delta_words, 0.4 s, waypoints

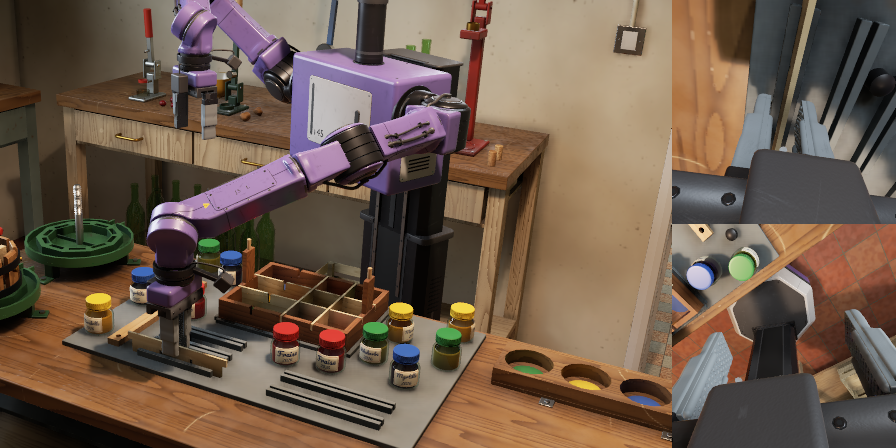R -266 484 1751, 0 100 0, -66 0 75, 94. L -231 740 1300, 0 100 1, 42 -1 91, 22. Base. Camera 789, 2 36 93, 100 -6 0

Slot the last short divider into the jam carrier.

R right 0 L down 8 tipaway 0 B500500500
